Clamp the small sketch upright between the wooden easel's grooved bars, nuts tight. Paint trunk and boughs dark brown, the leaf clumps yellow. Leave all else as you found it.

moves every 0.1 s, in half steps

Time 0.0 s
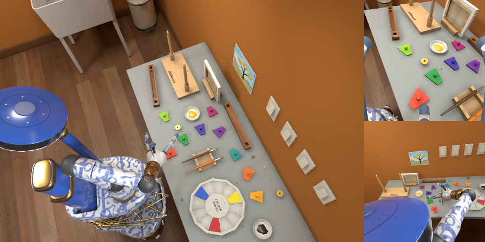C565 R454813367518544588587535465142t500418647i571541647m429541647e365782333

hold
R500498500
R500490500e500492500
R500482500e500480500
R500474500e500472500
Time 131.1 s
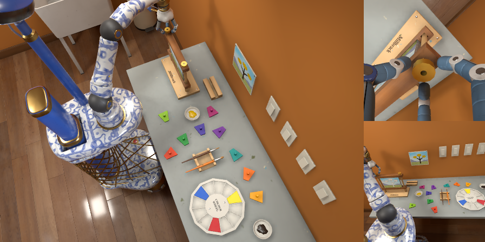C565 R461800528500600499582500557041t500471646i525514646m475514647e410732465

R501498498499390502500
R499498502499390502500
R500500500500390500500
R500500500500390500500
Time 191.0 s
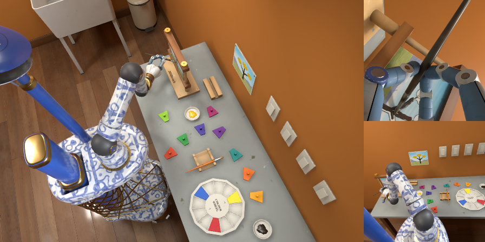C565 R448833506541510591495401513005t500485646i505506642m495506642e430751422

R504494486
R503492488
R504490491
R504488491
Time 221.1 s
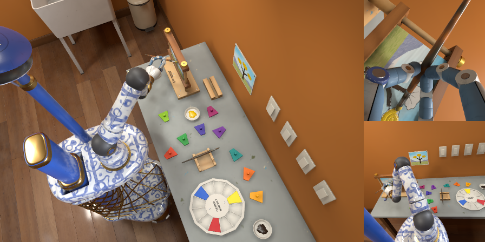C565 R450825497542510590495401513004t500486645i505506642m495506642e438745410

R504488491
R506492483
R501494478
R494496480
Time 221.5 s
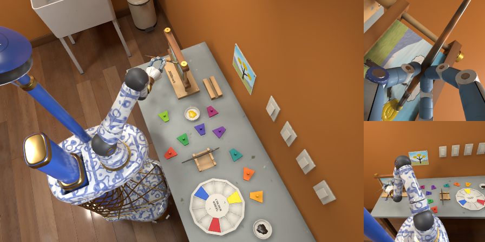C565 R451823493542510590495401513004t500486645i505506642m495506642e438742408

R485494500
R481492527
R482492540
R486492542
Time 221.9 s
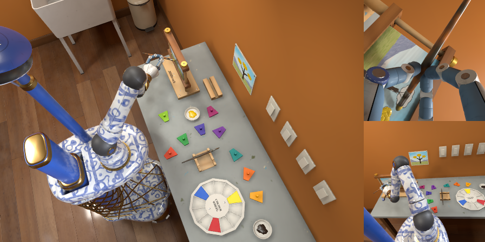C565 R447822499542510590495401513004t500486645i505506642m495506642e436742410

R496494533
R503500523
R506502516
R508500512
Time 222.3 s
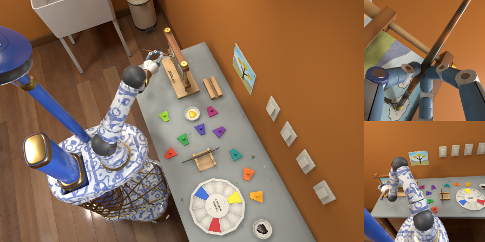C565 R447821504542510590495401513004t500486645i505506642m495506642e435743412

hold
hold
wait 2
R498502505500498500500
R495502511
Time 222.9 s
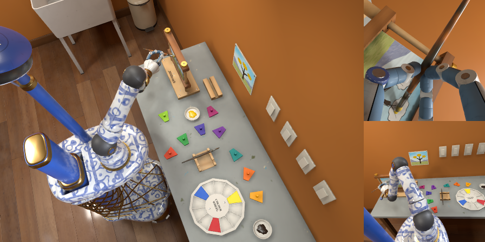C565 R448821504542510590495401513004t500486645i505506642m495506642e435744412

R494502513
R495500511
R497496512
R498494510
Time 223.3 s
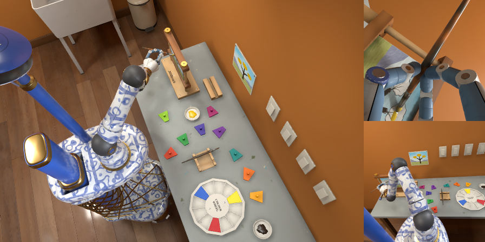C565 R447822507542510590495401513004t500486645i505506642m495506642e434745414

R498492505
R499492502
R501494498
R502498495
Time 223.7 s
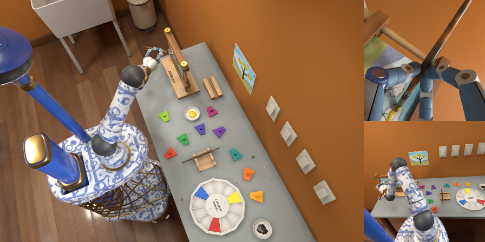C565 R446820508542510590495401513004t500486645i505507642m495506642e434744413

R504498491
R506498487
R506498487e510500492
R506498487
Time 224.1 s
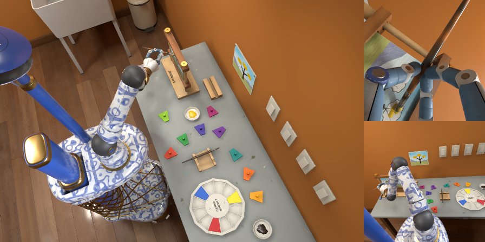C565 R447820506542510590495401513004t500486645i505506642m495506642e435743412

R507500485
R505500485
R505502489
R504504491
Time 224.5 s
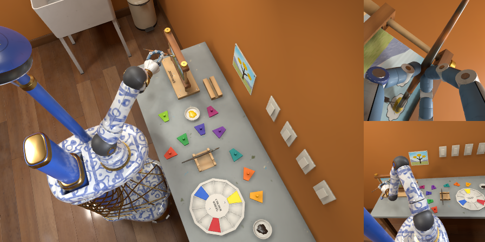C565 R448820503542510590495401513004t500486645i505506643m495507642e436742410

R502506495
R500506500
R500508504
R497508507
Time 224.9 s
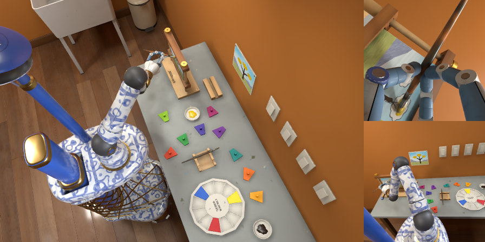C565 R448822503542510590495401513004t500487645i505506643m495507642e437744411

R496508509
R495508511
R496506514
R496504514
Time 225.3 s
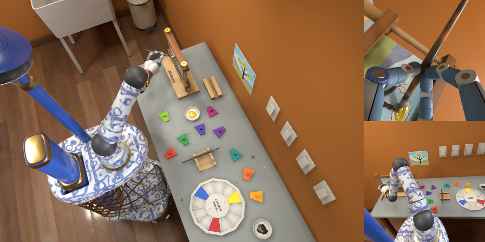C565 R448823505542510590495401513004t500487645i505506643m495507642e436746413

R494502513
R494498513
R495492511
R496490509
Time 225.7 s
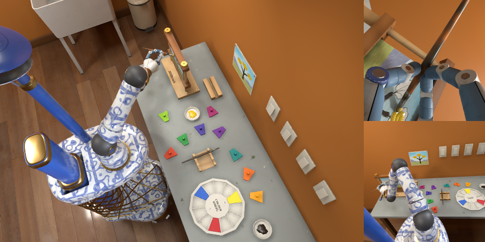C565 R446823508542510590495401513004t500486645i505507643m495506642e436746414

R496492509
R498494510
R499490508
R498488504
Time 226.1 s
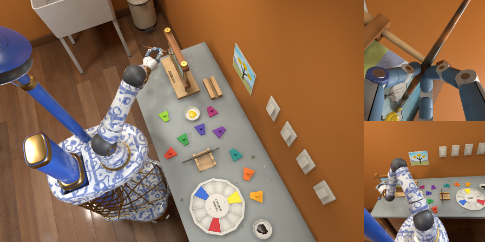C565 R446821510542510590495401513004t500486645i505507643m495506642e435745414

R499492502
R499494502
R502492496
R504488491
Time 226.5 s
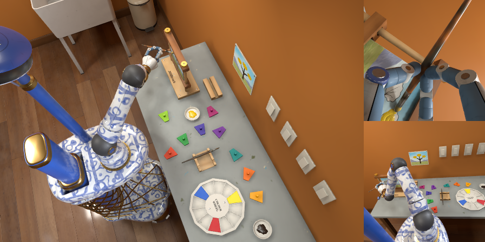C565 R446820510542510590495401513004t500486645i505507643m495506642e434744414

R506490487
R507494485
R507496484
R508498482
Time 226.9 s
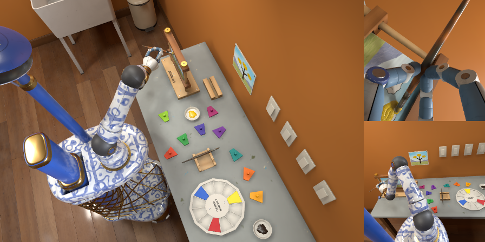C565 R447818507542510590495401513004t500486645i505507643m495506642e434742411

R508500482
R506504481
R506504483
R507502485
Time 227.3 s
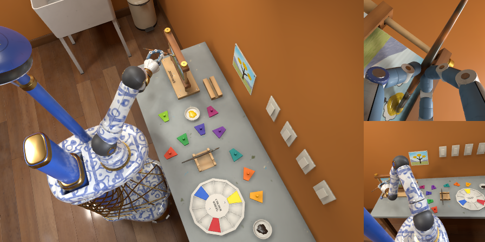C565 R448819503542510590495401513004t500487645i505506643m495507642e435741410

R507508485
R506512487
R502510495
R499504502
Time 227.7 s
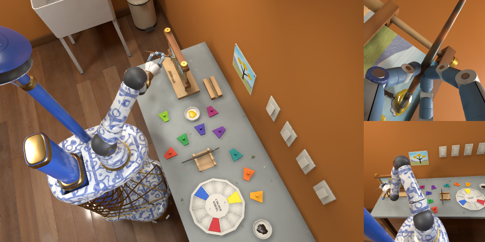C565 R449821500542510590495401513004t500487645i505506643m495507642e436742410

R498506504
R498510505
R499508508
R497506512
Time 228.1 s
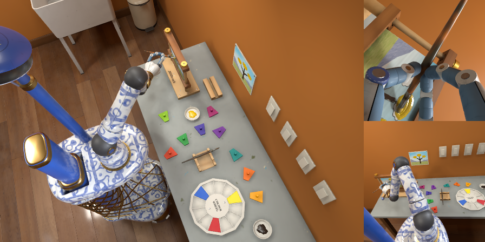C565 R449822502542510590495401513004t500487645i505506643m495507642e437744411

R494508513
R494508513
R496504509
hold
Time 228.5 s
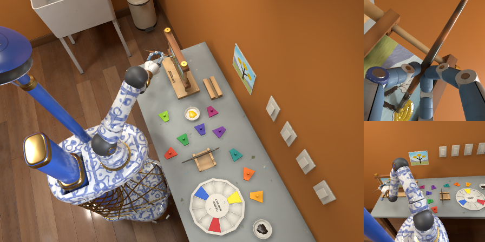C565 R448824504542510590495401513004t500487645i505506643m495507642e436746413

R500500500
hold
R501500498
R495498487
R489496482
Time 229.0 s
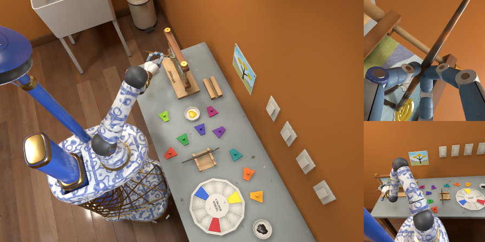C565 R447824503542510590495401513004t500487645i505506643m495507642e436745413

R482498505
R477504536
R477506556
R479506556
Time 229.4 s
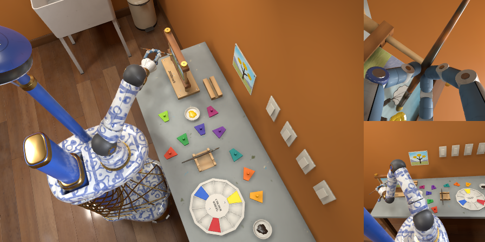C565 R443824509542510590495401513004t500487645i505506643m495507642e434747417

R492504542
R503502528
R507500519
R507502514
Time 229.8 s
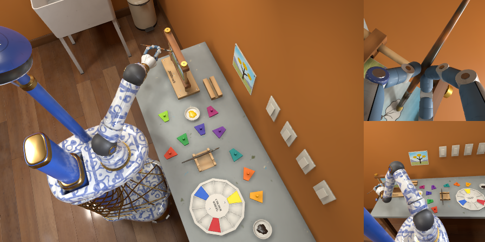C565 R443825517542510590495401513004t500487645i505506643m495507642e433750420

hold
hold
R500498500
hold
R501498498
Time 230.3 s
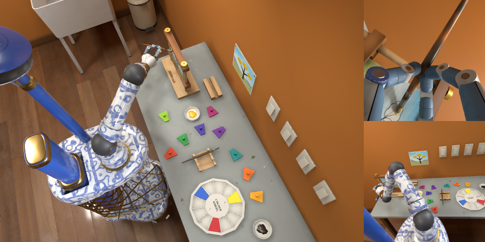C565 R443825518542510590495401513004t500487645i505506643m495507642e433751420

R503500493
R506500487502500501500
R505502489
R503504493
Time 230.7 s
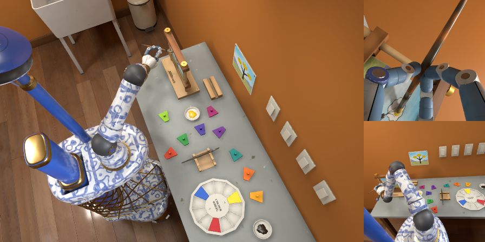C565 R444825516542509590496401512004t500487645i505506643m495507642e434751419

R500506500
R499506506
R498504510
R494500513
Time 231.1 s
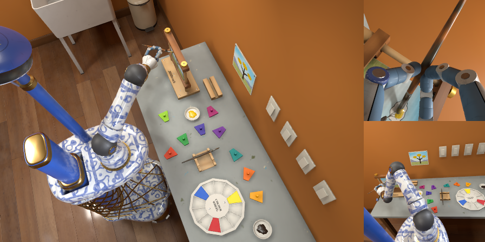C565 R444827516542509590496401512004t500487645i505506643m495507642e434752420

R493498515
R495496515
R498494510
R498492504
